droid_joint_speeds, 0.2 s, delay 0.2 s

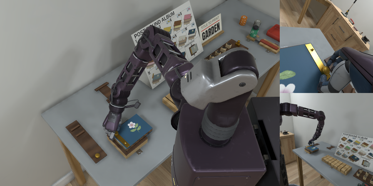R joints 66 77 -125 94 -22 22 64, 308 -330 859, 0 0 -100, 41 91 0, 15, tips 14 20 90, 14 58 91, 6 37 62, -8 34 55, -18 33 50. Torso joints 803. Base. Camera 214 313 1895, -1 -64 -77, -100 2 0

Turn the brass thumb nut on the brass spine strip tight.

[0.00, 0.00, 0.00, 0.00, 0.00, 0.00, 0.00, 0.91, 0.000, 0.000, 0.000, 0.000, 0.000, 0.000, 0.000, 0.000, 0.000, 0.000, 0.000, 0.000, 0.000, 0.000, 0.000, 0.000, 0.000, 0.000, 0.00]
